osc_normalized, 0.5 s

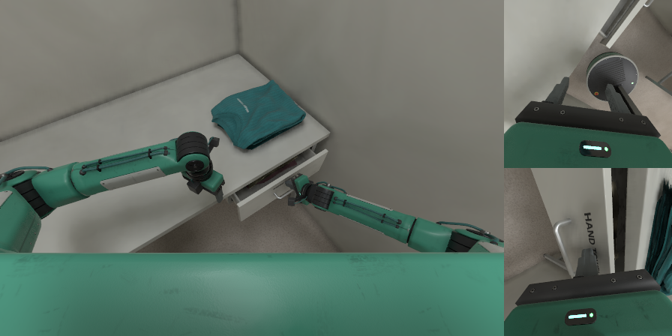R 564 -157 755, 62 43 -66, 54 37 75, 0. L 422 133 960, 0 0 -100, -50 -86 0, 72. Base. Head 0 57. Camera 122 -1 1566, 54 0 -84, 0 -100 0

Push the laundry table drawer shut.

[0.212, 0.151, -0.012, 0.062, -0.086, 0.006, 1.00, 0.001, 0.002, 0.000, 0.000, 0.000, 0.000, -0.32, 0.000, 0.000, 0.000, 0.000, 0.000]
